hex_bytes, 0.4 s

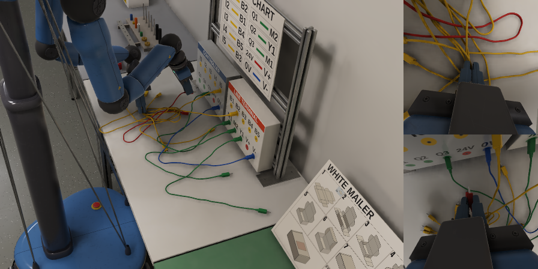R -1 1044 1498, 30 95 12, 39 0 -92, 11. L -183 1158 1504, 21 81 -55, -94 0 -35, 5. Base. Camera 1182, 3 65 76, 100 -5 0

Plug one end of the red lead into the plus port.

993A255C57FB8EA815FFF800800800800800800FEC800800800
